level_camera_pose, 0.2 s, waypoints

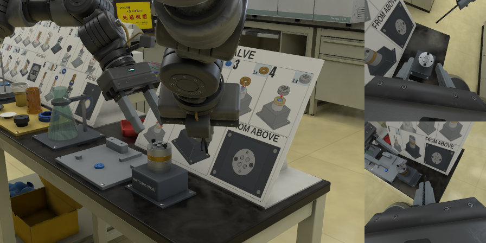R 36 245 676, 11 71 70, 99 0 -15, 3. L -62 282 840, 49 77 -42, -65 0 -76, 56. Base. Camera 423, 0 32 95, 100 0 0
R509561419511571570599500485003 L485570460549577458435500424056 B500500500

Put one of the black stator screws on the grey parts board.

R509561419511571570599500485000 L485571460
